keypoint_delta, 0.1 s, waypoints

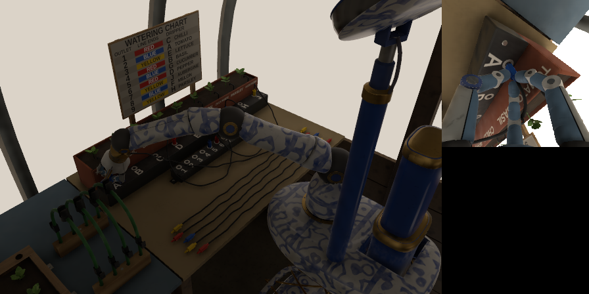R -396 933 1049, -38 85 37, -62 -53 58, 9, tips 0 -18 146, 9 3 144, -9 3 144. Base. Camera 1037, -1 62 79, 100 1 0

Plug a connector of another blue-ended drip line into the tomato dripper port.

R498518499494494507505503497t500500500i489498494m511498495 B500500500
